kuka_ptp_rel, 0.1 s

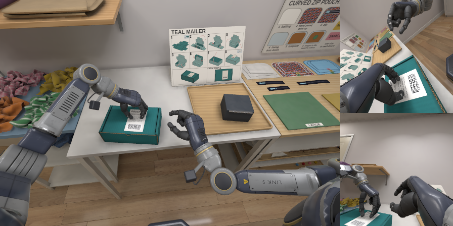R joints 65 60 -136 122 -74 -61 144, 441 -56 998, 72 60 -35, 57 -20 80, 10, tips 15 29 124, 15 65 125, 7 44 74, -10 40 66, -21 39 60. L joints 27 64 -59 65 88 -84 -62, 550 80 910, 1 -7 -100, 0 100 -7, 27, tips 17 -26 124, 23 -68 126, 6 -68 126, -10 -40 66, -21 -39 60. Torso joints 553. Base. Head -7 49. Camera 111 -10 1412, 65 -8 -75, -12 -99 0

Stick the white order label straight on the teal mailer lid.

L: PTP_REL {A1 1.58, A2 -0.33, A3 -1.39, A4 2.36, A5 0.50, A6 0.42, A7 1.02}
L: GRIP(32.2)
